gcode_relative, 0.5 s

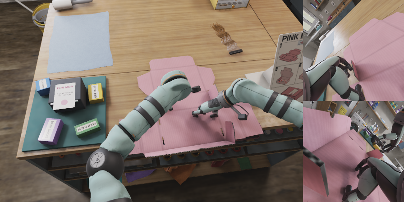R 589 -62 861, 1 0 -100, 13 99 0, 29, tips 12 11 91, 13 69 91, 5 37 63. L 630 96 931, -18 -7 -98, -92 -34 20, 28, tips 12 -10 91, 14 -66 91, 5 -37 63. Base. Camera 223 208 1606, 53 -8 -84, -12 -99 1

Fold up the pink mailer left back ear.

T1 G91 G1 X0.3 Y0.0 Z-0.6 A0.0 B0.0 C0.0 S33.4
T1 M100 (thumb) 1.0 -0.1 -0.1
T2 G91 G1 X0.3 Y-26.0 Z-50.8 A1.2 B-3.2 C-16.8 S31.5
T2 M100 (index) 0.2 -2.1 -0.3
